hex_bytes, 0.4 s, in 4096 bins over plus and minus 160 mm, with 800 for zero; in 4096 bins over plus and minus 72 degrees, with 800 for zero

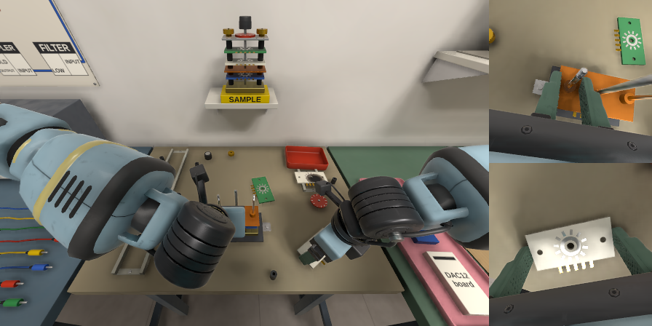R 179 427 173, -10 99 14, 82 0 57, 97. L -55 364 224, 0 76 65, 100 -1 0, 24. Base. Head 0 43. Camera 440, 0 68 73, 100 0 0

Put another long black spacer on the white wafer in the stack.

8557BB6F17FA7FD82334D7DB7B27257EE7EB815BFC800800800800800
